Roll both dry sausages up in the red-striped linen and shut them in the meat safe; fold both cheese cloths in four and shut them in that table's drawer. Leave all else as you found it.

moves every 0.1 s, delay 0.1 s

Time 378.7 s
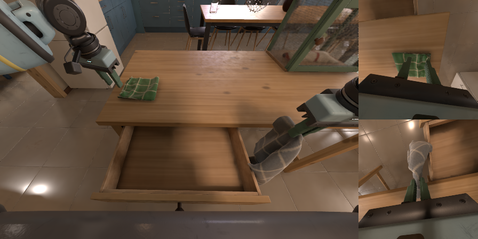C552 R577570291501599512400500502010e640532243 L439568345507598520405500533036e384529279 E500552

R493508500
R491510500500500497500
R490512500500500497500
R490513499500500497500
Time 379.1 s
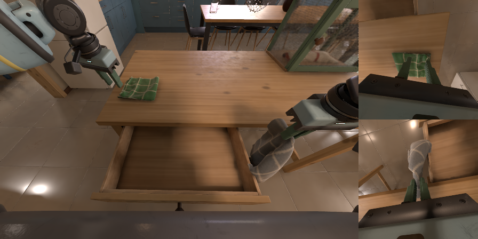C552 R574573292504599512400504502010e638533247 L439568345507598520405500533036e384529279 E500552

R490513500500500497500e494499514
R489512500500500497500e492497515
R488511500500500497500
R488511500500500497500
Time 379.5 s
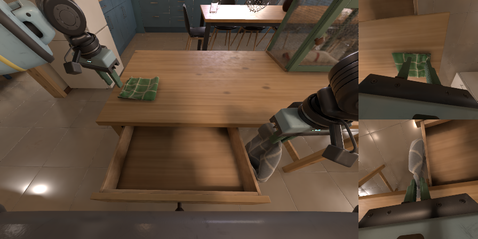C552 R569579291509599512400509502010e635533253 L439568345507598520405500533036e384529279 E500552

R488512499500500497500
R487511499500500497500
R487511500500500498500
R488511500500500498500
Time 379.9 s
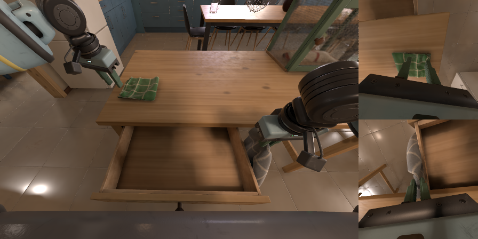C552 R564584291513598512401513502010e631533260 L439568345507598520405500533036e384529279 E500552

R488511500500500497500
R488511500500500497500
R488511500500500498500
R488511499500500498500
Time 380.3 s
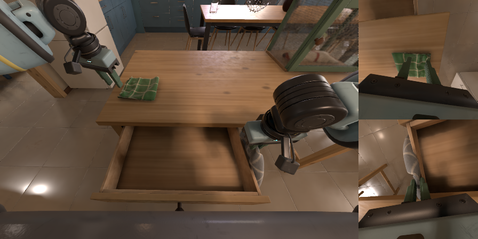C552 R559589291517598512402517502010e625535268 L439568345507598520405500533036e384529279 E500552

R488511499500500497500
R487511500
R486511500500500498500
R486510500500500498500
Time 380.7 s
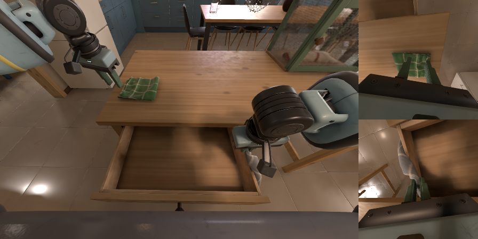C552 R553593291521597512402521502010e619537274 L439568345507598520405500533036e384529279 E500552

R487510500500500498500
R487510500501500498500
R487510499501500498500
R486509499500500498500e484503512
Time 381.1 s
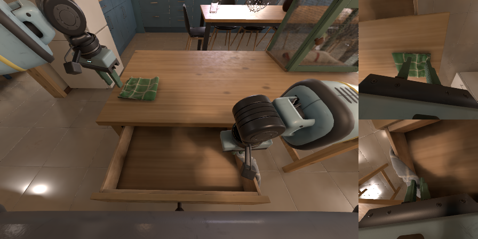C552 R547598291524596513403524502010e612540280 L439568345507598520405500533036e384529279 E500552

R486509500e483502511
R488508500500500499500
R490507499500500499500
R493505500500500499500
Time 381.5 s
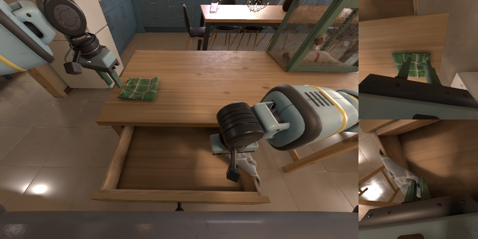C552 R542602291526596513403526502010e605541285 L439568345507598520405500533036e384529279 E500552

R496504500
hold
R499500500
hold
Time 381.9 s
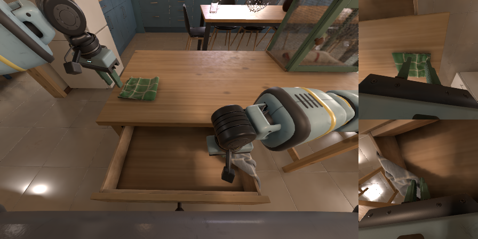C552 R540603291527596513404527502010e602542286 L439568345507598520405500533036e384529279 E500552

hold
R500500500
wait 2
R498501500
R495503500
R491505500
R488506500
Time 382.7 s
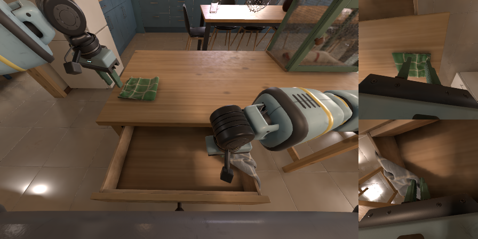C552 R539603291527596513404527502010e601543287 L439568345507598520405500533036e384529279 E500552

R485508500
R484510500
R482511500
R482510500500499501500
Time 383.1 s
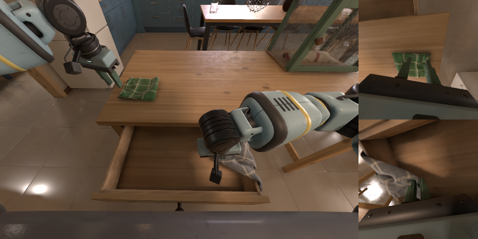C552 R533607291527595512404527502010e595545290 L439568345507598520405500533036e384529279 E500552

R483511501
R484512500
R484513500500500501500e484507504
R484514500e485506504
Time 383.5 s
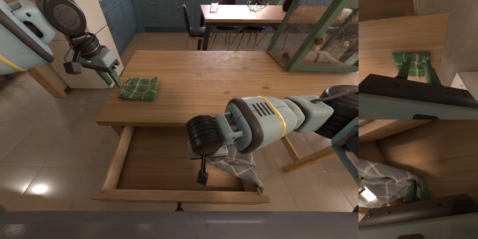C552 R526612291526596513404526501010e588549292 L439568345507598520405500533036e384529279 E500552

R485514501500500501500
R486514500
R486513500500500501500
R487512500
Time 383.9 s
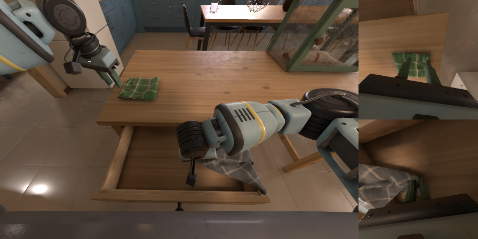C552 R519618291525596512403525501010e581553294 L439568345507598520405500533036e384529279 E500552

R487510500500500501500
R487507501
R488506501500500501500
R491505500
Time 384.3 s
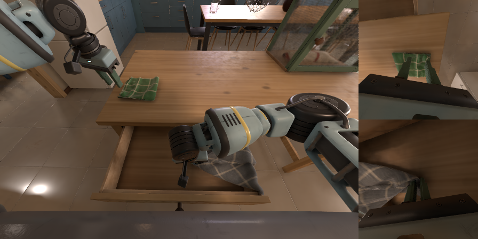C552 R514622291524596512403524502010e576556294 L439568345507598520405500533036e384529279 E500552

R494503500500500501500
R496502500
hold
hold
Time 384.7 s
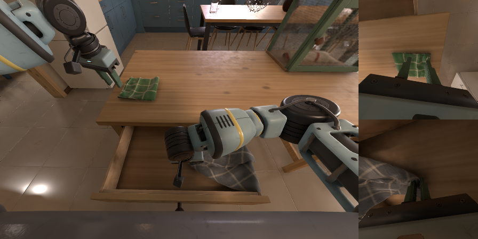C552 R511624291523596512403523502010e573557294 L439568345507598520405500533036e384529279 E500552

hold
R500500500
hold
hold
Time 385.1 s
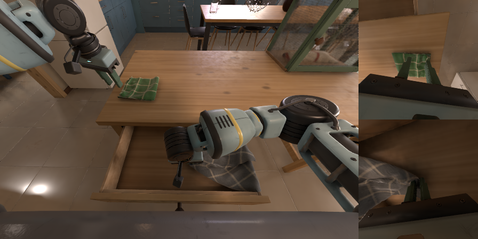C552 R511624291523596512403523502010e573557294 L439568345507598520405500533036e384529279 E500552

hold
hold
hold
hold
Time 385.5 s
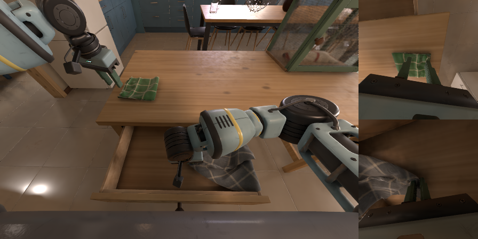C552 R511624291523596512403523502010e573557294 L439568345507598520405500533036e384529279 E500552

hold
hold
hold
hold
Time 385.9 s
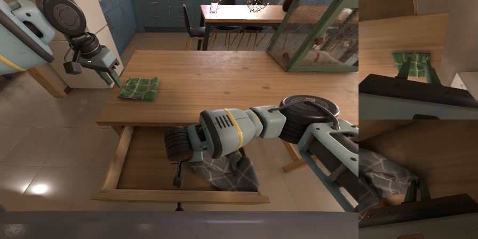C552 R511624291523596512403523502010e573557294 L439568345507598520405500533036e384529279 E500552

hold
hold
hold
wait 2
R501497500500500501500
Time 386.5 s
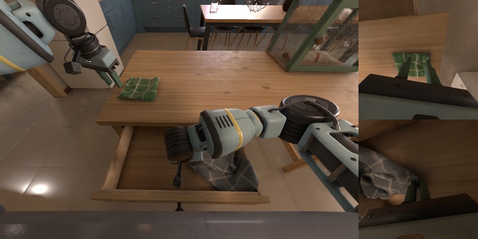C552 R511624291523596512403523502010e573557294 L439568345507598520405500533036e384529279 E500552

R503493500
R507487501500500502500
R509483502500500503500
R511478502500500504500e520484499
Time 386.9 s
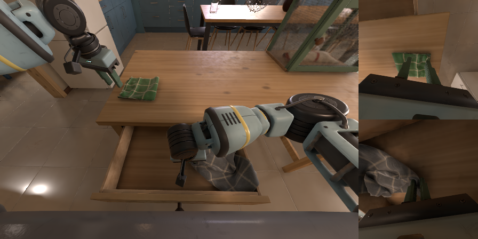C552 R513620292521597512402521501010e576556294 L439568345507598520405500533036e384529279 E500552

R513475501500500504500
R514473501500500505500
R514473502500500505500
R514473502500500504500
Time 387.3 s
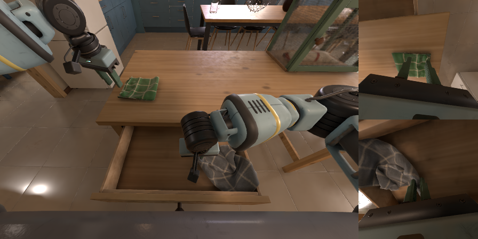C552 R518609292514598513401514501010e586549293 L439567345507598520405500533036e384529279 E500552

R514472502500500504500
R514470504500500504500
R515468505500500504500
R516466507500500504500e522481489
